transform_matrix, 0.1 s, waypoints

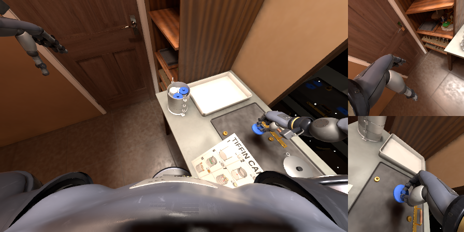R 355 -424 969, 1 0 -100, 98 22 1, 3, tips 15 33 124, 16 57 125, 7 45 62, -10 43 56, -22 42 51. L 479 400 1243, 0 0 -100, -100 0 0, 96, tips 15 12 123, 21 -106 124, 4 -106 125, -13 -107 122, -28 -104 102. Base. Camera 116 -1 1484, 51 0 -86, 0 -100 0
right matrix: -0.219 0.976 0.006 0.355 0.976 0.219 -0.001 -0.424 -0.002 0.006 -1.000 0.969; gripper: 0.003; thumb: 0.015 0.033 0.124; index: 0.016 0.057 0.125; middle: 0.007 0.045 0.062; ring: -0.010 0.043 0.056; little: -0.022 0.042 0.051
left matrix: 0.001 -1.000 0.001 0.479 -1.000 -0.001 0.001 0.400 -0.001 -0.001 -1.000 1.243; gripper: 0.096; thumb: 0.015 0.012 0.123; index: 0.021 -0.106 0.124; middle: 0.004 -0.106 0.125; ring: -0.013 -0.107 0.122; little: -0.028 -0.104 0.102
base: 0.000 0.000 0.000

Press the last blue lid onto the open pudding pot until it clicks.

right matrix: -0.170 0.985 0.001 0.410 0.985 0.170 0.008 -0.375 0.008 0.003 -1.000 1.000; gripper: 0.000; thumb: 0.016 0.043 0.120; index: 0.018 0.046 0.121; little: -0.021 0.041 0.051
left matrix: 0.001 -1.000 0.000 0.480 -1.000 -0.001 0.000 0.401 0.000 0.000 -1.000 1.242
base: -0.001 0.000 0.000
